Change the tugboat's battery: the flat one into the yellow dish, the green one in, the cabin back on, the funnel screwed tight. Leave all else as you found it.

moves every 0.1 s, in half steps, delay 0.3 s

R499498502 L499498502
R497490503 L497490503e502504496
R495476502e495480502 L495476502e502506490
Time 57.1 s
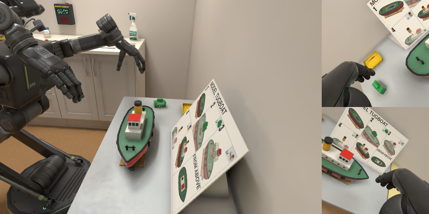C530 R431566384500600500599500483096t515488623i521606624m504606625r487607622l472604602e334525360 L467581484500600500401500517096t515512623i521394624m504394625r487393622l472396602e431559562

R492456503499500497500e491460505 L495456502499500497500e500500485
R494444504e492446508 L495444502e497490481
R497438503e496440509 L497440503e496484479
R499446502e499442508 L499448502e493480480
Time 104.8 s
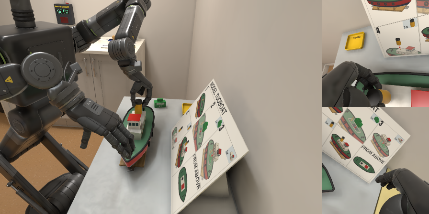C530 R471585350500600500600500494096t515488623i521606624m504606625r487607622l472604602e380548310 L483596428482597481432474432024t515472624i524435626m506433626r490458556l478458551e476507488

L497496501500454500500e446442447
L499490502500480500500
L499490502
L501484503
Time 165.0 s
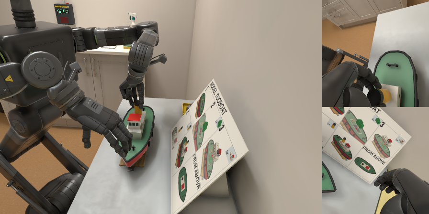C530 R470585351500600500600500495082t515498624i521595625m504595625r488596622l472596606e380547310 L482598428512597477548474416025t516473624i524434625m507434625r490457555l478458551e488539491

Lt498489498i500504500m500507498
Lt498488497i500505499
hold
Lt499492498i499503499m500505498
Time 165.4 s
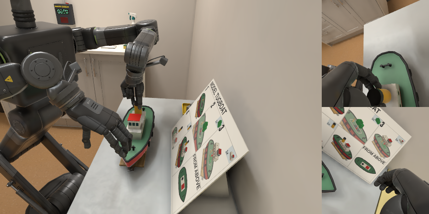C530 R470585351500600500600500495082t515498624i521595625m504595625r488596622l472596606e380547310 L482598428510597477538475411025t516473624i523433625m506434625r490457555l478458551e488538491

L499500502498496499500t500498500i499501500m500502500
L497500501498486499500t500501500i500499500m500499500
L497500501498468499500t500501500i500499500m500499500
L498500499500444500500t500502500i500498500m500498500e500502504
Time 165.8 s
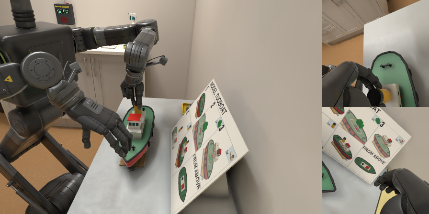C530 R470585351500600500600500495082t515498624i521595625m504595625r488596622l472596606e380547310 L482598428510597477538475411025t516473624i524433625m507433625r490457555l478458551e488538491

L498498499500412500500t500502500i500497500m500497500
L496496498500388500500t500504500i500496500m499496500e500498526
L496498500498376499500t500503500i500496500
L498496499498374499500m500498500r500502502l500501502e498496547
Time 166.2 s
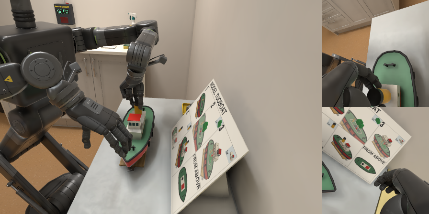C530 R470585351500600500600500495082t515498624i521595625m504595625r488596622l472596606e380547310 L482598428516597480561474425030t515476624i524431626m507431626r490457555l478458551e488539492

L498498499498372499500i500499500r500501503l500501503
L499496497500374500500r500502507l501502506e493486553
L501498498500372500500i500501500l501501504
L501498498498370499500l500500503e488470556
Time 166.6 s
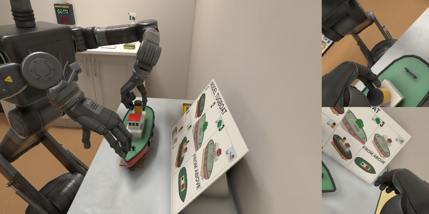C530 R470585351500600500600500495082t515498624i521595625m504595625r488596622l472596606e380547310 L482598428526596499596474497037t515479624i524426626m506428626r490458557l478459552e487539501

L503498499498376499500r500500502l500500502
L503496499498378499500r500500502
R499496502 L502498501498384499500l501500502e481450525
L502498501498390499500r500500502e479438513
